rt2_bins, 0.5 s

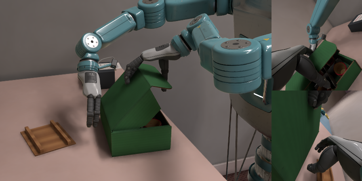R 629 -59 57, 11 9 -99, 8 99 9, 56, tips 15 11 124, 21 82 125, 4 82 125. L 464 -54 153, 25 -6 -97, -93 25 -26, 96, tips 16 9 124, 21 -104 125, 4 -102 126. Base. Camera 733 835 525, -24 -89 -39, -97 26 0

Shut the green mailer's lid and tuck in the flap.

0 128 128 128 128 128 128 106 128 128 128 128 128 128 128 128 128 137 127 122 128 118 135 40 128 130 127 128 128 128 128 126 127 128 128 128
